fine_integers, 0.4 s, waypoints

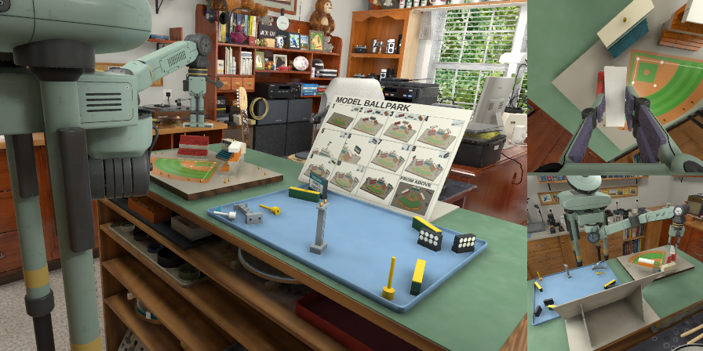R 688 418 150, 0 -1 -100, -62 -78 1, 30. Base. Camera -66 -699 349, 67 69 -27, 73 -68 5
68817,41763,14971,29533,-10314,-9,2985,0,0,0

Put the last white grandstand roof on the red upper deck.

69247,44851,13101,28860,-12365,-39,2237,27,-11,1
